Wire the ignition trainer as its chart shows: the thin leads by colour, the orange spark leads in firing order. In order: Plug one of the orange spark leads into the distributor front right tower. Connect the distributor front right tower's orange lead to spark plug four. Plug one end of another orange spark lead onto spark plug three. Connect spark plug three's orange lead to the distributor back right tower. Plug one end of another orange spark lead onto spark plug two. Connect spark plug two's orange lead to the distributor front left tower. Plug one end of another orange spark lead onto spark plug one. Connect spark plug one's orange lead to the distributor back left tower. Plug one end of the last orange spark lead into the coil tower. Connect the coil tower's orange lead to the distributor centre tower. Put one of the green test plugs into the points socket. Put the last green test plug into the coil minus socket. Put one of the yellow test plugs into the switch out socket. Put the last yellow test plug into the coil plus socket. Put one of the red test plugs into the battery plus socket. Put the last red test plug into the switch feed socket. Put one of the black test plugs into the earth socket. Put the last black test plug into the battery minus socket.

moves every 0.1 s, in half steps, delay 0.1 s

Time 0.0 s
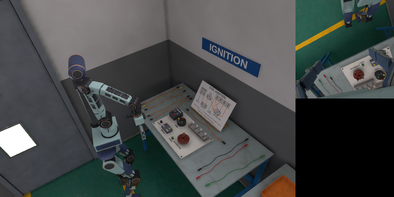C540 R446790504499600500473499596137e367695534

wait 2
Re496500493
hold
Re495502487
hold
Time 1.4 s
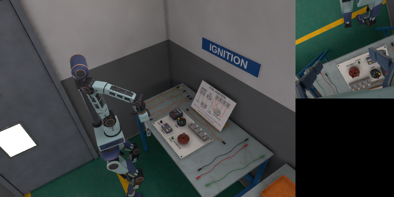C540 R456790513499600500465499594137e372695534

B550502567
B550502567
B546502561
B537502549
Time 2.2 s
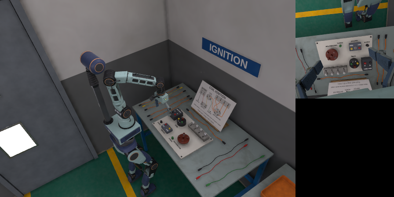C540 R489790552499600499440500580137e404695549

hold
hold
hold
hold
R510510514499508502492
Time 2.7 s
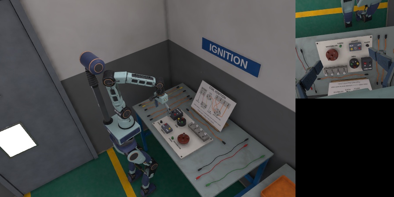C540 R488790551499600500440499580137e404695549

R523524531497518505477
R536538551496528507500
R544548559494534510467
R551556567495540512500
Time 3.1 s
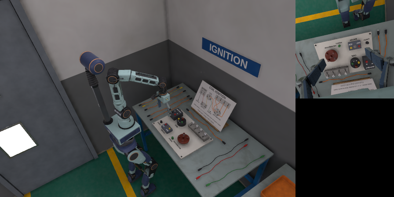C540 R492794557495600498451499587116e412695556

R555560575495544514476
R556560579497546513500
R558560578497548513471
R557562576500548515500
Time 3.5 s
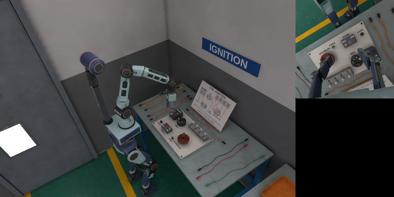C540 R503807573484599497481500598078e435700576

R557562576502546516479
R557566576505546517500
R556566572505546517483
R558570572507546519500
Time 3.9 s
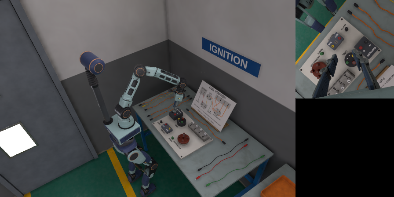C540 R516821590471596504516501599048e456715590

R560572571511546518492
R560572571513546517500
R559568569513544519500
R559564569517544518500
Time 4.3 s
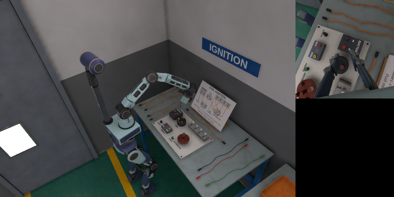C540 R528837605461590520548501588034e476735593

R562562571519546516500
R562558571521546515500
R562554571522544515500
R555550562521540511500
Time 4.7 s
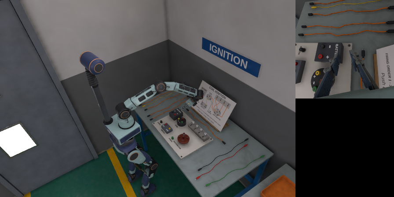C540 R540851621458580543573502568034e489758588

R546548550519534508500
R531542531511522503500
R519536516506512500500
R510518506
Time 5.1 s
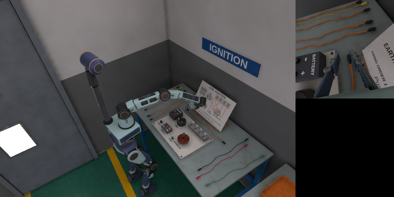C540 R549862632464571561587502549034e495775583

R504506501
R502500499
hold
hold
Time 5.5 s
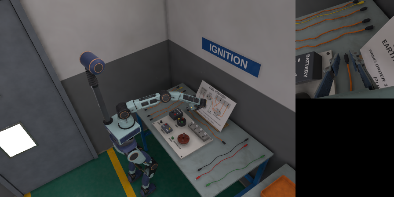C540 R550865633466570562588501548034e495777582

hold
R501508502502500499500
R499518502
R498530501501502502500
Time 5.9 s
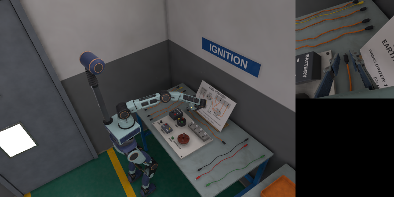C540 R550866633466570563588500547034e495778582

R500534500
R500532500
R501524502500500500466
R500514500
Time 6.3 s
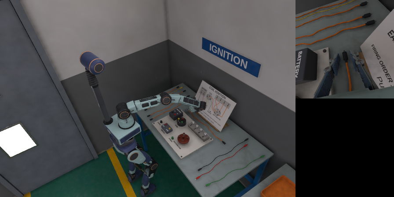C540 R550872633466570563588501547034e496783582

hold
hold
R501502502
hold
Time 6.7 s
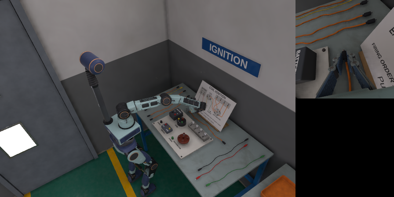C540 R550873633466570563588501547014e496785581

hold
hold
R503480495499502498500e493468512
R505458486495506495500
R508442467486512493500
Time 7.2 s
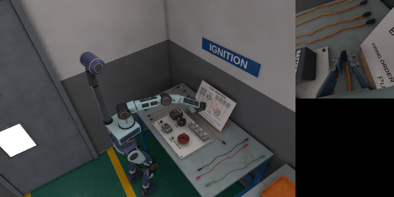C540 R550872632467570563589501546014e495783582

R507442449477520492500
R505438431468526490500
R496432420462532489500
R484430413456534491500
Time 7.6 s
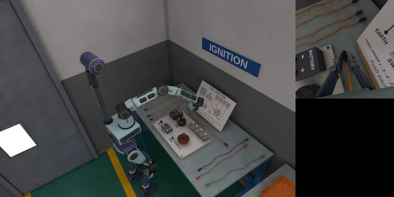C540 R552860622481581556595500533014e490758587

R472432410455534493500
R463442406451534496500e419420554
R459454399450532499500e426446557
R458466393449528501500
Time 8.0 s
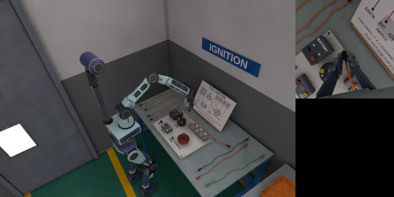C540 R547845602498595530600500507014e473734596

R458476385447526503500
R457486381446524508500
R459492381447522510500
R460500380445520510500
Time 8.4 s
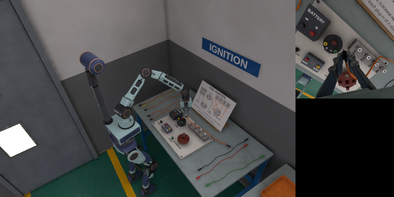C540 R537839578499600494599500487014e463730606

R462502380445520512500e508570556
R464506377444520515500e521588550
R467512382448518516500e531598539
R471520396454514514500e534598528
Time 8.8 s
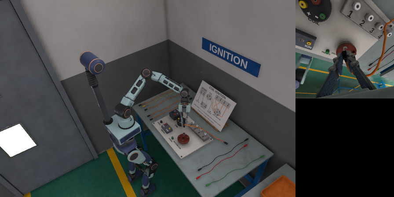C540 R529839552487590458596500472014e464742616

R478526417462512512500e531590517
R486534446473508509500e523572508
R492536469485504506500
R497522488
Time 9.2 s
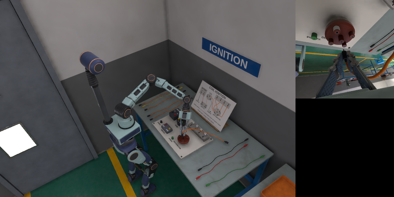C540 R524845534475573437593500463014e471761620

R499508496
hold
hold
hold
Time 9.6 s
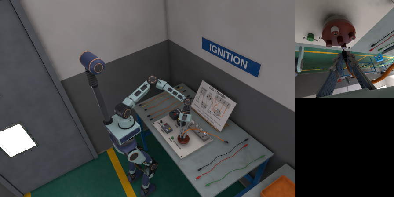C540 R523848532474571435593500463014e472764620

R499502498496500499500
R501504496492500500500
R503506495492500500500
R503508497
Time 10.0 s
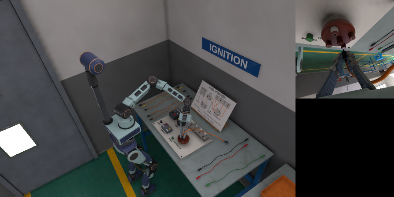C540 R523848532474570433593499463014e472766621

R500510500
R500510500
R500512500
R500514500
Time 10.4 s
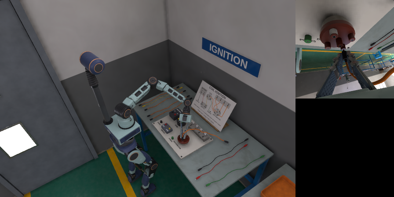C540 R523849532474568432593498463014e472768621

R500516500
R500520500
R500522500
R500524500
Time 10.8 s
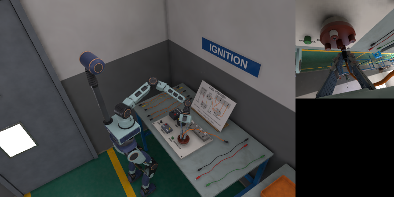C540 R523851532474568431593498463014e472769621

R500524500
R500528500
R502502499502500499500
hold
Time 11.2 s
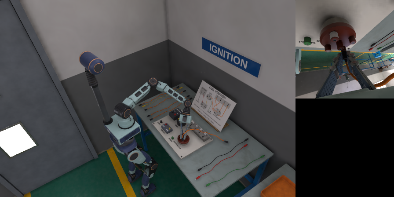C540 R523852532474567430593498463014e473770621

hold
hold
hold
hold
R499500498504500499500
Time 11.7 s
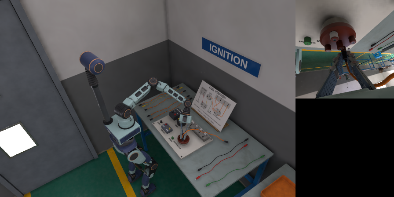C540 R524852532474567431593498463014e472770621

hold
hold
R500498500
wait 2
R500496500500500500513
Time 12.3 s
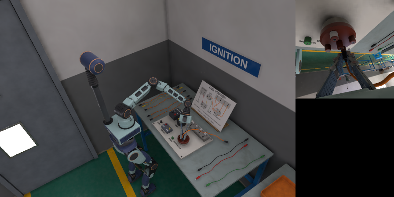C540 R523852531474569432593499463014e473768621

hold
hold
hold
R500502500
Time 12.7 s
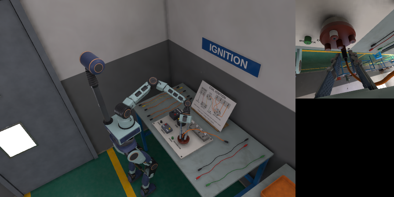C540 R523851531474569432593499463026e472768621

hold
hold
hold
R504492522502492499500
R505484544506484498500
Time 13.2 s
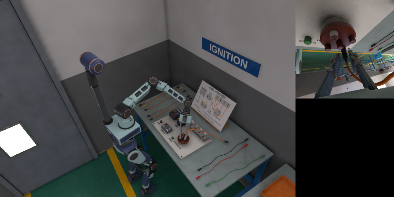C540 R523851532474569432593499463027e473768621

R505488561512470497500
R503498565515460496500
R502504570520450497500
R502508570522444498500
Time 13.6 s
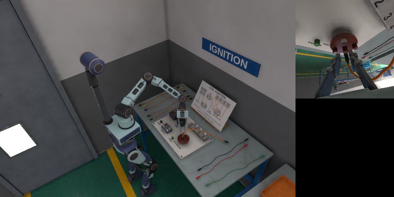C540 R525849543489574434598499483027e462759627

R502508564521444501500
R503510559521442503500
R505510552522442507500
R510508545521444509500
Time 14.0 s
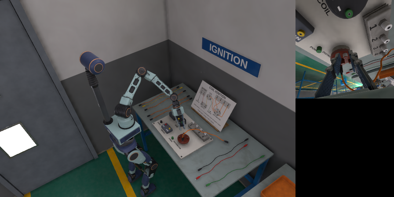C540 R525851558517585450595499530027e451740625

R514506540520444511500
R515504533518444512500
R519498526518444512500
R523494519516444514500
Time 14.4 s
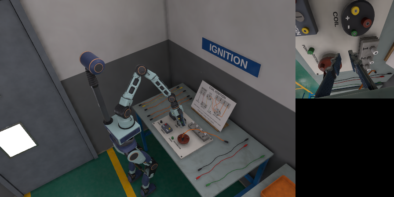C540 R528853567526592472574500567027e454723607

R528490511513444517500
R533488506511444518500
R537484499509444518500
R539480492507444519503
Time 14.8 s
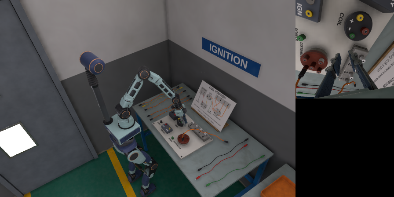C540 R534851569521597490540500592027e461716585

R540478486505442517500
R544478480503442518500
R549474475501442518500
R549474475499442519500
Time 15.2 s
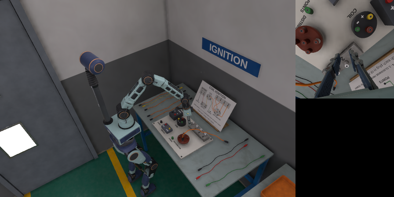C540 R543846566509600500498500600030e468718571

R549474473496440518500
R549474473494440516500
R549476475491442515500
R549478475489442515503
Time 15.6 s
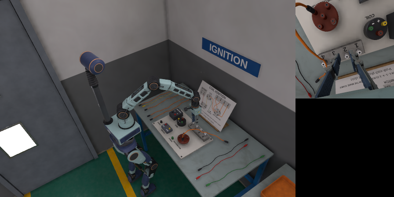C540 R553841561497600499460500591030e478727564

R546484480487440514500
R544488480487440512500
R542490485486442510500
R542494485484442508500
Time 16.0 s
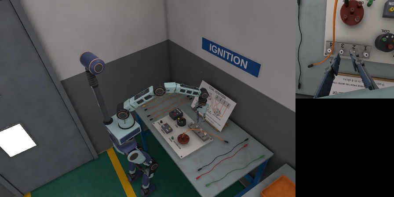C540 R564836556489598486420499561033e487740563

R544498485483440506500
R544504485483440505500
R545508482480440503500
R547512482480442501500
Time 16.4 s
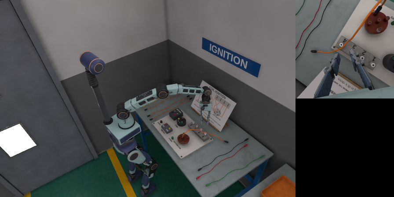C540 R573836552494595470402500520033e491751566

R552516478481440499500
R553520474481440497500
R556526469480442495500
R559530466480442493500
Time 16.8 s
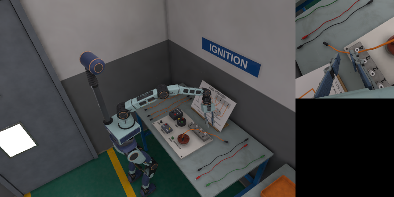C540 R583840548508591459402499481033e492754569

R564536461480442489500
R564540459482444486500
R565546454484444486500
R565550454486446485500
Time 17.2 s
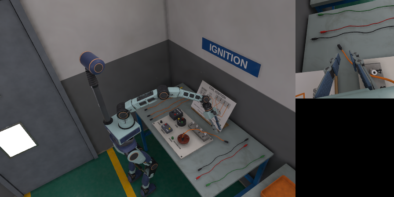C540 R598849539535582455422499437033e493755568

R557552456488454487500
R547552465493462487500
R533546475495474489500
R521540484498484492500
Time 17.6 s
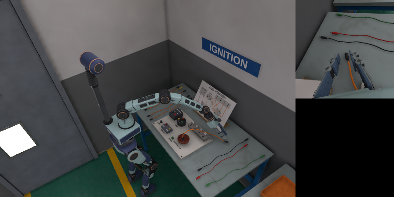C540 R610860530555575463446499416033e495761561

R509522494
hold
hold
R500500500
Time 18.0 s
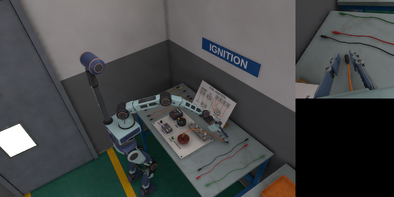C540 R611864529559573466450500413033e496765560

R500502500499500498500
R500506500497502497500
R500512500496504493500
R500522500493506489500
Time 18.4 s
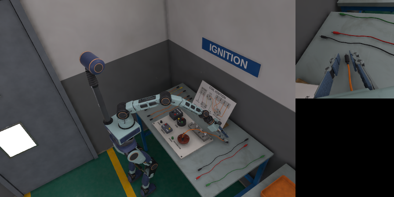C540 R611864529559572465449500414033e496765561

R498528501493508487500
R501530504493508489500
R501532502494506493500
R500530500
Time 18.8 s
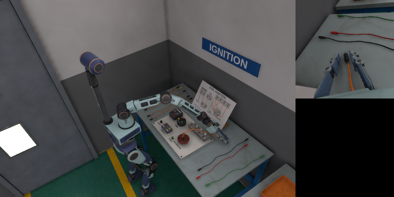C540 R611870529563565458445500417033e496773573

R498524501499500498466
R500514500
hold
hold
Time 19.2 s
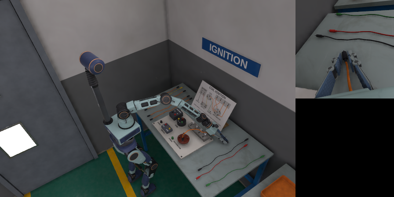C540 R611874528564564457444500417016e497778575

hold
hold
hold
hold
R493484506503504503500
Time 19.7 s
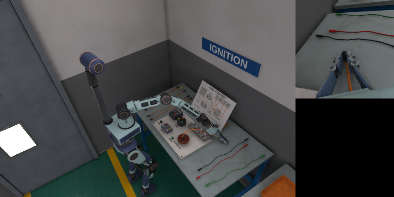C540 R611874528564564457444500417014e497779576

R484466508506510507500
R469452508509520512500
R453456510515528519500
R440460514523536525500
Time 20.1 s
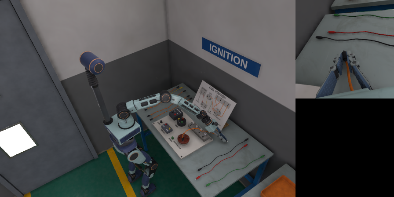C540 R608868530557568454438500422014e496770574

R431462514528540528500
R429456512534540528500
R428454508538538527500
R429450506542536526500
